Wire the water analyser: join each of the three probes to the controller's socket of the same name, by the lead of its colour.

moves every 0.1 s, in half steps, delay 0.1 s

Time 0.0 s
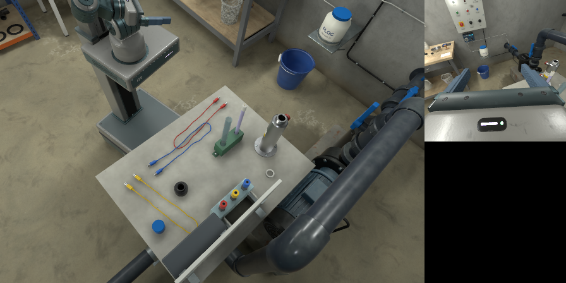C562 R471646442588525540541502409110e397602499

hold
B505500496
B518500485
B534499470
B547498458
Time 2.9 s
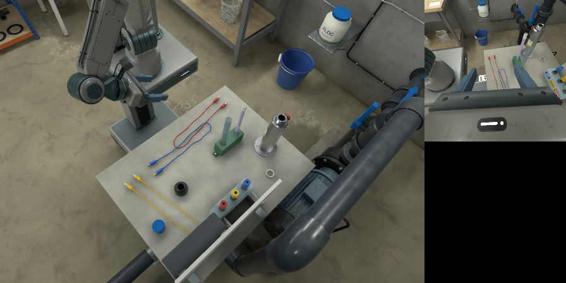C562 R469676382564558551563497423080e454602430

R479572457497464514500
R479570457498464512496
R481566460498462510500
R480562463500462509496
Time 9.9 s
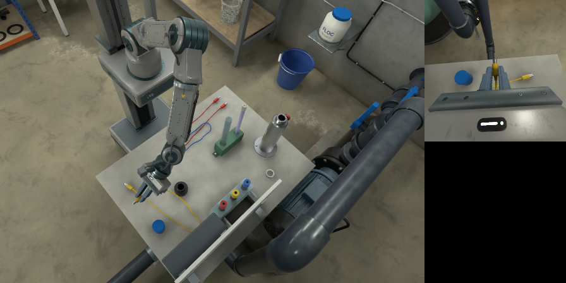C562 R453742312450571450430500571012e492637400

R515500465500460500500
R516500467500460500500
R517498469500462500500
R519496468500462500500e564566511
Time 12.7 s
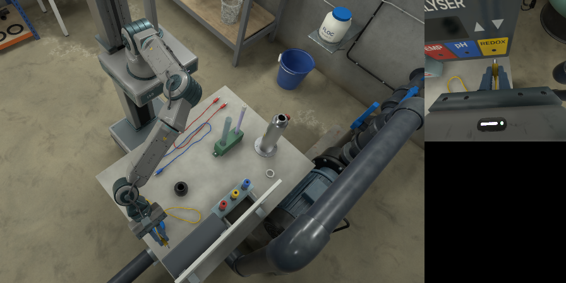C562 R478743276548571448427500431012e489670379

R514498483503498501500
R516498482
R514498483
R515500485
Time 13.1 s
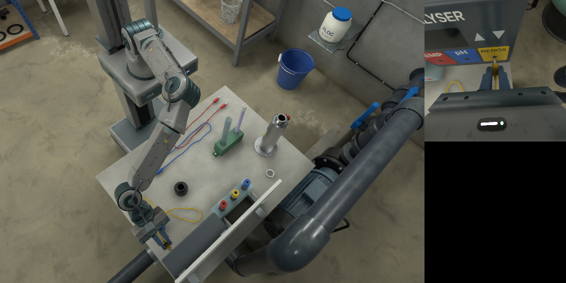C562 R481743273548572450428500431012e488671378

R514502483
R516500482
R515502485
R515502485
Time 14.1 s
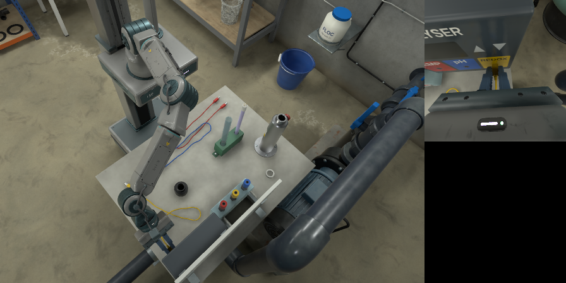C562 R484743270548572450428501431012e486673377

R506500498
R499500503
R500500504
R500500504
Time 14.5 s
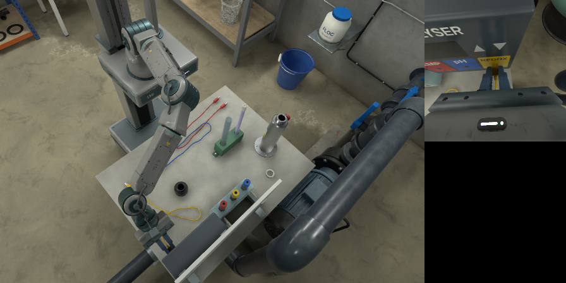C562 R484743270548571449427500431012e487673377

R500498504
hold
R500498504502498499524
hold
hold
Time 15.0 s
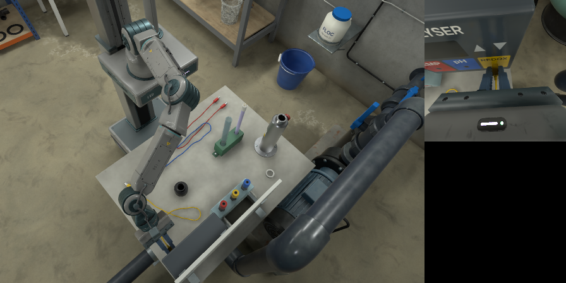C562 R484743271548572450428500431036e487673377

R497500499
R496498502
R488482512
R478466529e513472516
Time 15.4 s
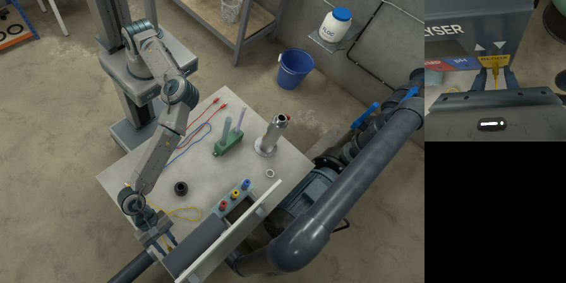C562 R483743271549572450428500431036e487672377

R460466554
R448480577
R442496582500504500500
R447508573500512500500
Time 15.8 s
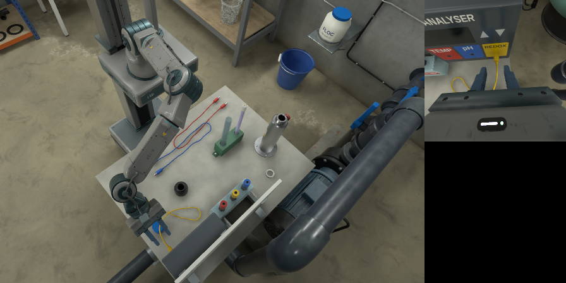C562 R474737283548571449428500431036e490662382

R462512549501524502500
R474508526501534502500e536490528
R483506516501538502500
R482506514500540500500
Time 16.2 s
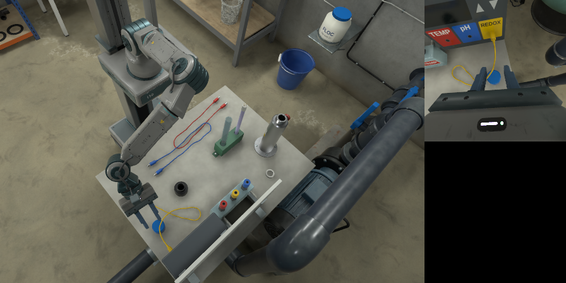C562 R467738291540571442418500443036e495659386

R482506514500540500500
R480506515500540500500
R482504514500540500500
R482504514500540500500
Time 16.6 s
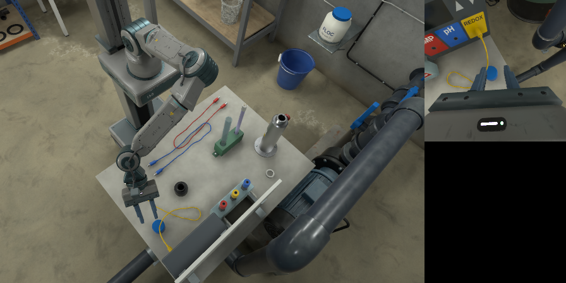C562 R463740295520571433404500471036e503658394

R482504514501540502500
R481506517501540502500
R481506517500540500500
R481506517498540501500
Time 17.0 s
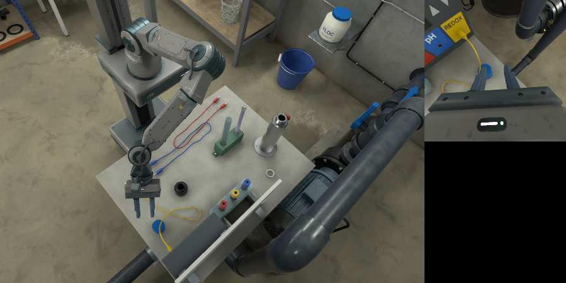C562 R460741297503572430400500496036e507656398

R481506517499540503500e517492523
R482506519501540502500e505484517
R483506521500540500500e489468509
R480506520500540500500e469450498
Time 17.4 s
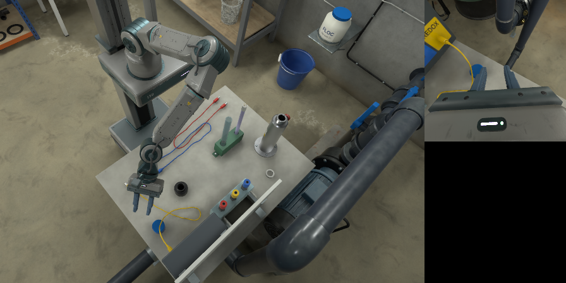C562 R456742301482571432403499525036e509655402

R480506520500540500500
R482506519500540500500
R485504520500540500500
R485502520501540502500
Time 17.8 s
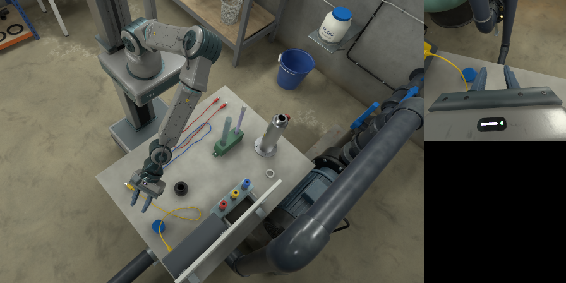C562 R452744305462571441416500554036e495640399

R484504522501540502500
R484508524501540502500
R484508524500540500500
R484508522500540500500
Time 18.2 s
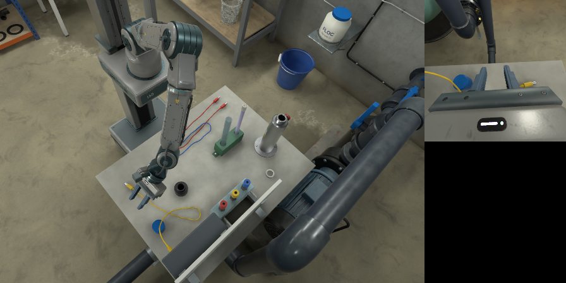C562 R449744309448571452432500574036e488637395

R484508522500540500500
R485506522500540500500
R486508523500540500500
R486508523500538500500
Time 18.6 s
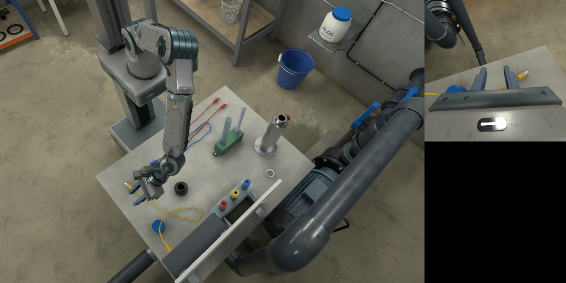C562 R445746315436571471459500591036e485640391

R486508523500538500500
R486506523500540500500
R488508523501540502500
R488508523501540502500
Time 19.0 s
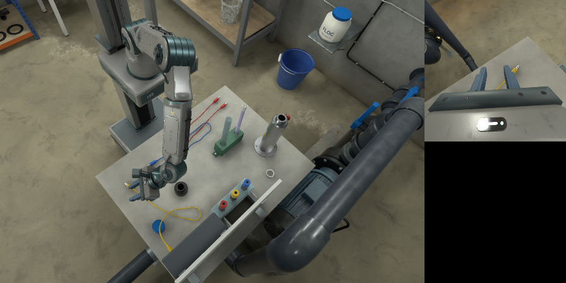C562 R442748319430571491486500599036e483645387

R491510524500540500500
R490508522500540500500
R490510522500540500500
R492512521500540500500
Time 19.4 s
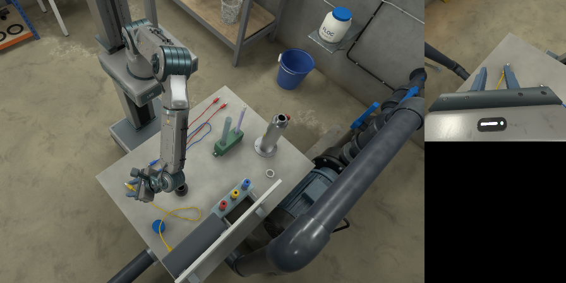C562 R441749324430571508511500599036e481648384

R492514521500540500500
R494514520500540500500
R498516516500538500500
R500516511500536500500
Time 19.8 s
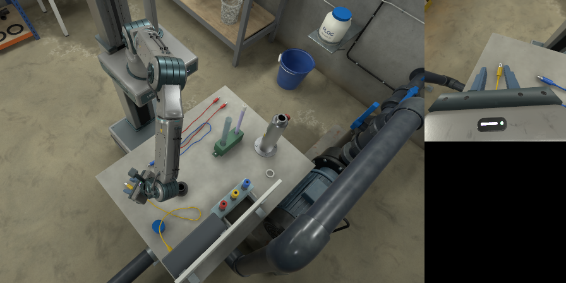C562 R439752328435571528539500592036e478654379

R501514506500528500500
R501510502500520500500
R501504502
hold
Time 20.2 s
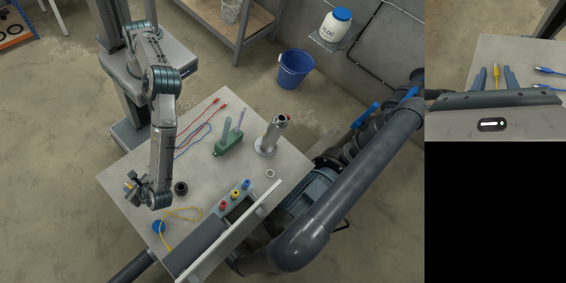C562 R439755329442571541557500582036e474660375

hold
R495516504500500500494
R492532506500500500489
R491540508
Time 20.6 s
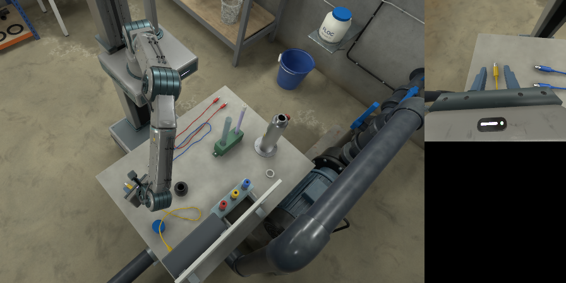C562 R438757330443571541558500581025e474661374

R493536505
R496532502
R498526501
R500516500
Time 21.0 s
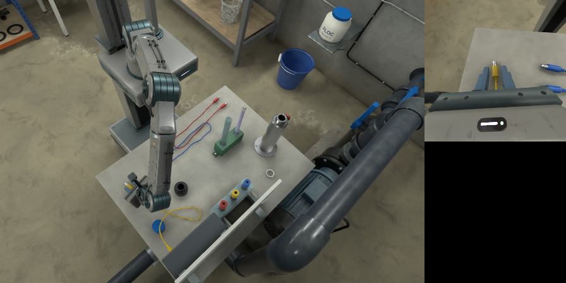C562 R437764331443571541558499581025e474666373

hold
hold
R500500500500498500475
hold
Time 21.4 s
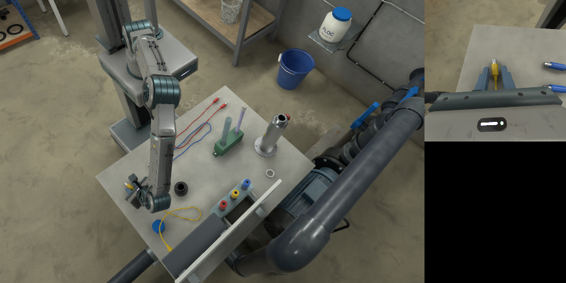C562 R437766331443571541558500581025e474666373

hold
hold
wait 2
R500476500498502501500
R500450500497502497500
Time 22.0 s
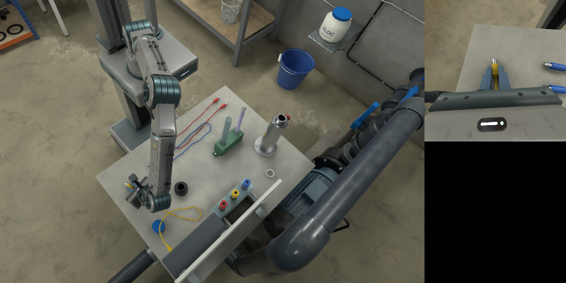C562 R437766331443571541558500582012e474665373

R506428498488502488500
R510418498481502478500
R524412494475504472500
R536412493474504470500
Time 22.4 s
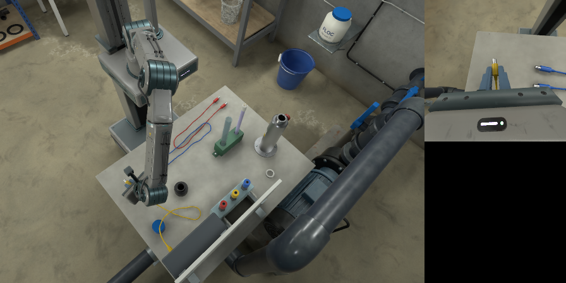C562 R439750330451580534559501581012e470646380

R556420493474504470500
R570430491475504472500
R585444489475504472500
R595454487474504470500
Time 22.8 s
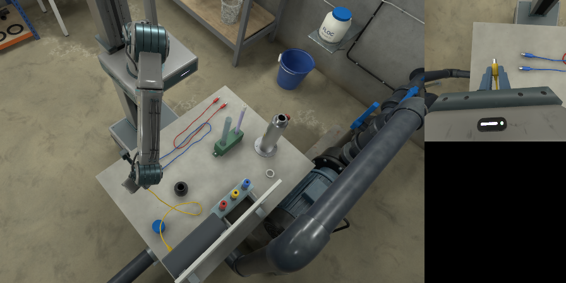C562 R451735329470594519562504578012e466629392

R602466488474504470500
R604474488474504470500
R605480487476504469500
R605480487474504470500
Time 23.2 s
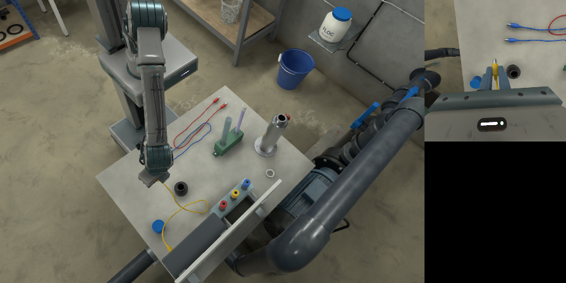C562 R469728327489599503565505576012e466622398

R605480487474504470500
R606478489474504470500
R605478487474504470500
R605478487474504470500
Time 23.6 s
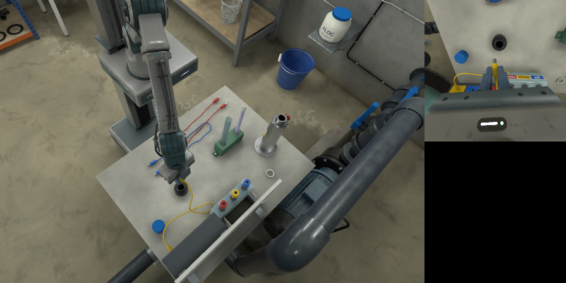C562 R494723324512598483568504573012e466617405

R605478487474504470500
R605476487474504470500
R604478488474502470500
R604482488472502471500
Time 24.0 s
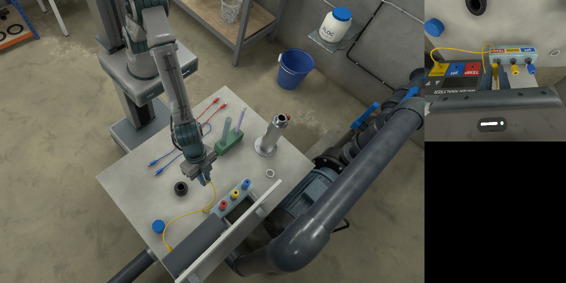C562 R516719321531588465571502570012e466616406

R601492487474504470500
R593502488477504473500
R563518490483502481500
R534528492491500489500
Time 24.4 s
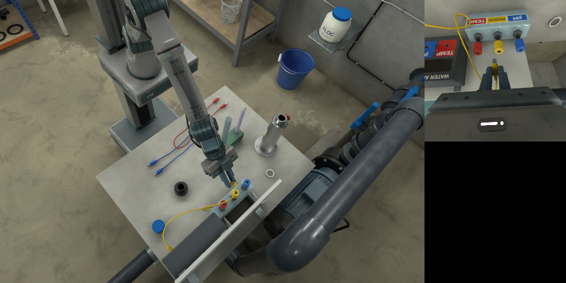C562 R536717319546574450573500568012e466620401

R511522495
hold
hold
hold
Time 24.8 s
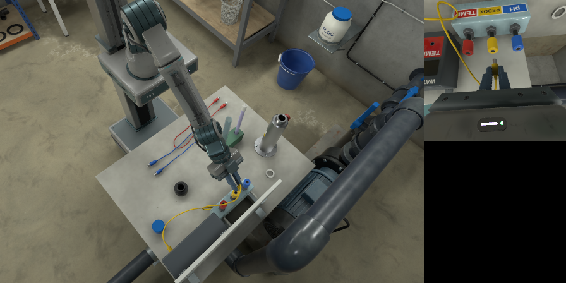C562 R538721318549571449573500568012e464622397

hold
R499508498
R498518496498500501500
R498524496
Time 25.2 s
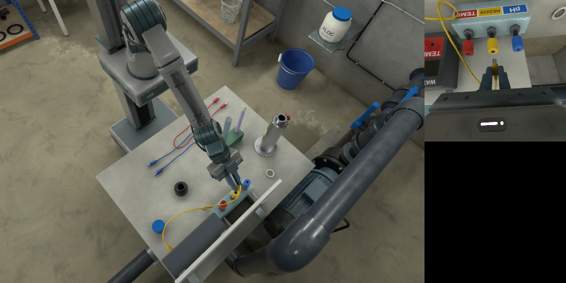C562 R538723318548571448573500568012e464623396

R499524498
R500520500
R500522500
R500524500
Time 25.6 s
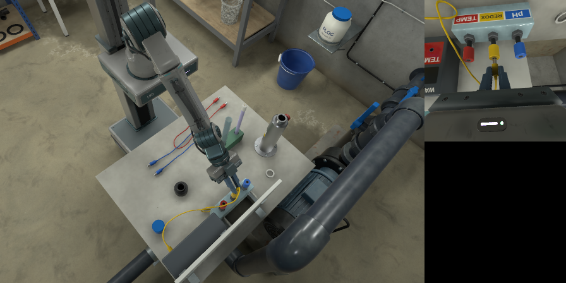C562 R538727317548570448573501568013e464626393

R500524500
R502524499
R501526497
R501526497503500501500
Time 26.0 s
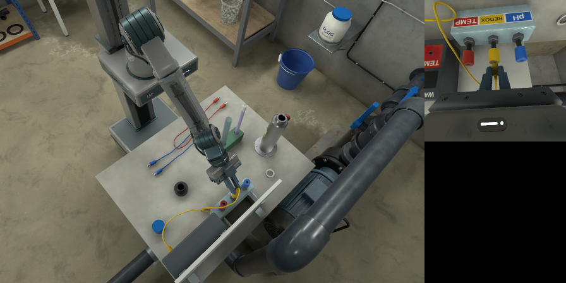C562 R538729317549569447573501568012e463628392

hold
hold
hold
R502508499
R500500500
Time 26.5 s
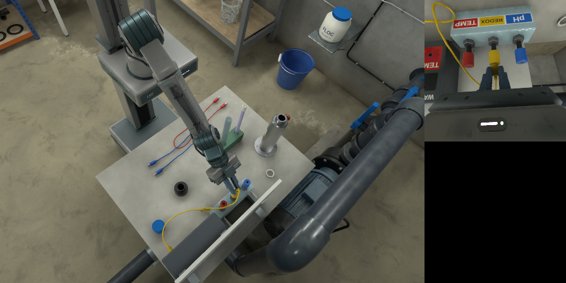C562 R538730317549569447573500568012e463628391

R500498500
hold
hold
R500498500500500500524
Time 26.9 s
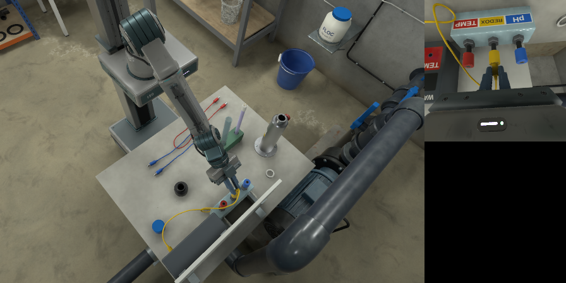C562 R538730317549570448573500568012e463628392

hold
hold
hold
R491496510
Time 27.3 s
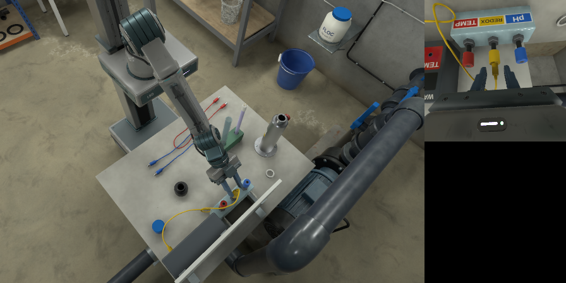C562 R538730317549570448573500568036e463628392

R476492526
R458490540500496504500
R449496544501492513500
R450504539502486521500
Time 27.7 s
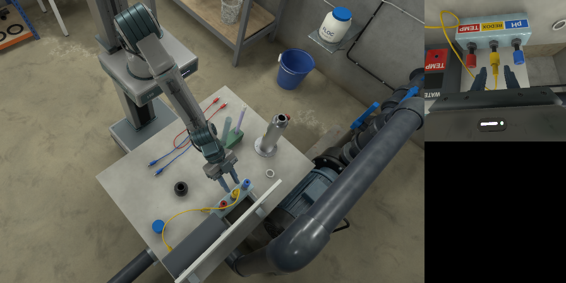C562 R532728323548571449572502569036e458622396

R456508534501480528500
R456510528503478531500
R457512525501478532500
R456514524501478532500
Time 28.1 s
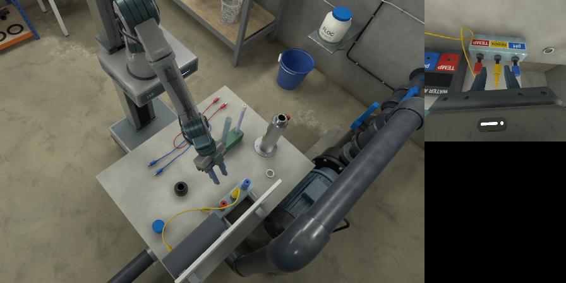C562 R524729329541579454562513577036e461618401

R455514522501478532500
R454514520504478533500
R454514520504478533500
R456516519501478532500e540498526
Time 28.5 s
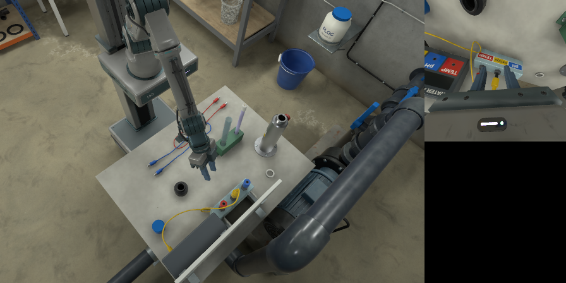C562 R513733334527588462542525587036e469615408

R455516517501478532500
R456518519501478532500
R453518518503480531500
R453518516503478531500
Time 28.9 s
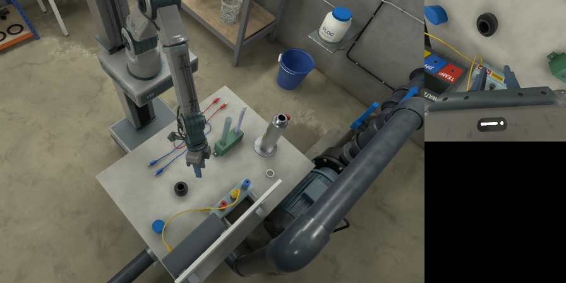C562 R504736338512593465521532592036e476616412

R454516515501478532500
R454518515501478532500
R454518515501478532500
R454516514501478532500
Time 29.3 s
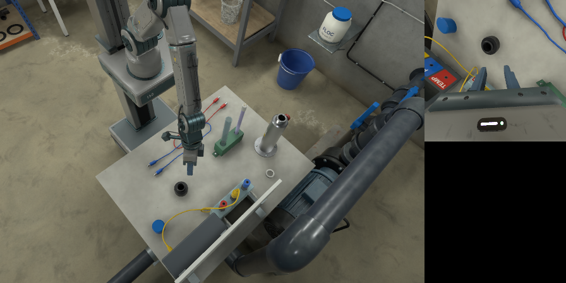C562 R496739341498594467501533594036e481617415

R455516513501478532500
R456516515501478532500
R456516515501478532500
R455516513501478532500
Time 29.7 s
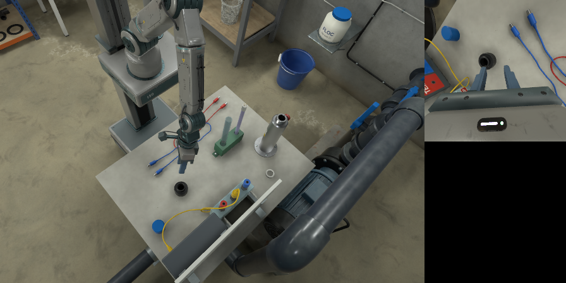C562 R485743344480592465476530592036e491621418

R455516513501480532500
R455518513501480532500
R456518515501478532500
R457518512503478531500
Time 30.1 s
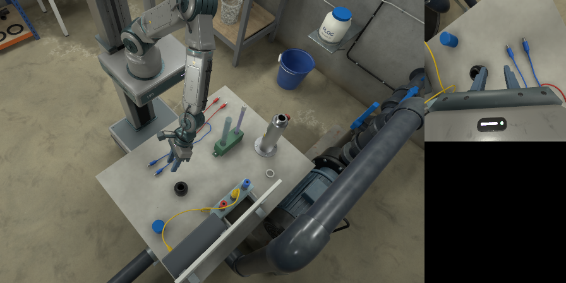C562 R476747347465585462456521587036e502627422

R459520511503478531500
R465522509501478532500
R469526509501480532500
R478524505500482526500
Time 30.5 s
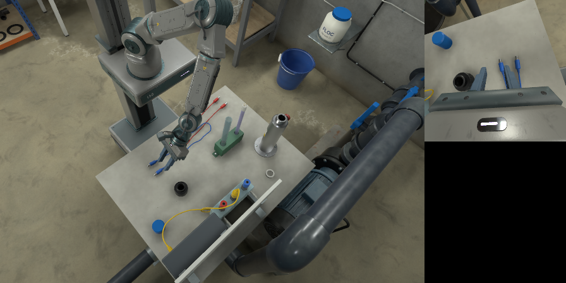C562 R468751349453577456439508579036e516640427

R487520501500486520500
R496512500500492511500
R500506500
hold
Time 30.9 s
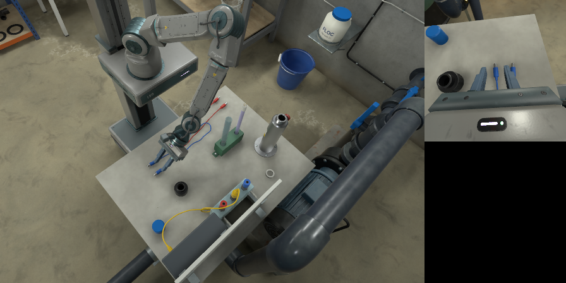C562 R466755349448571452432500574036e522648430

hold
hold
R497516497500498500493
R493532494500498500489
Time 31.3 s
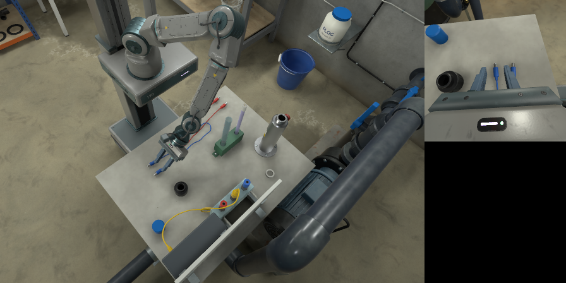C562 R466755349448571452432500574036e522648430

R495540493
R498538494500498500500
R497532499
R498526501
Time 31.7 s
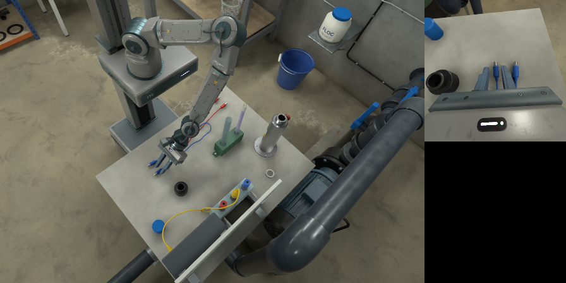C562 R465763348449571451431500573025e526658427

R500514500
R500506500
hold
R500500500500500500475
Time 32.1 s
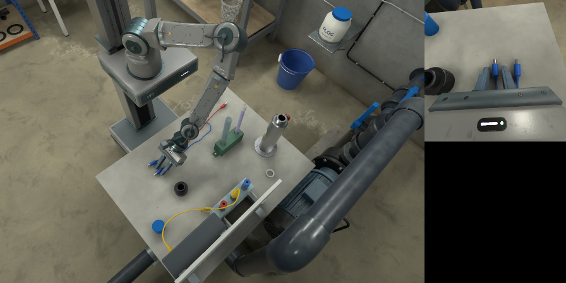C562 R465766348449571451431500573026e526660427

hold
hold
hold
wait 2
R500476500500498500500
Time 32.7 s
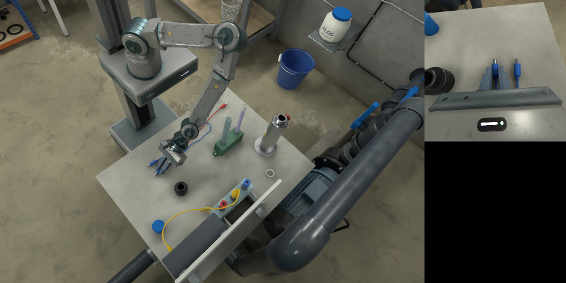C562 R465766348449571451431500573012e526660427

R502454499500494500500
R504440494500484500500
R506436484500472500500
R510436472500464500500
